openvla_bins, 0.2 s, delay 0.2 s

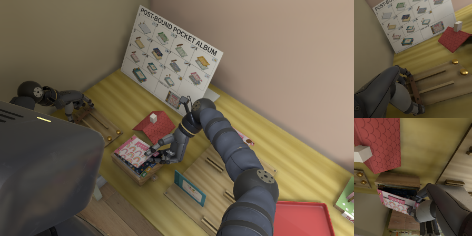R -86 116 908, -92 36 -15, 18 74 65, 0, tips 16 38 124, 24 53 126, 7 54 125, -10 43 56, -22 41 51. L -353 -12 1084, 15 67 72, -55 67 -51, 55, tips 15 0 125, 15 -96 125, 7 -44 66, -10 -40 59, -21 -40 54. Base. Camera 896, 2 -60 -80

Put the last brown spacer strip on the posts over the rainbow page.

128 128 128 127 129 127 0 128 128 128 128 128 128 128 128 128 128 128 128 128 128 128 128 128 128 128 128 128 107 128 128 128 128 128 128 128 127 127 127 127 127 128 127 127 128 128 128
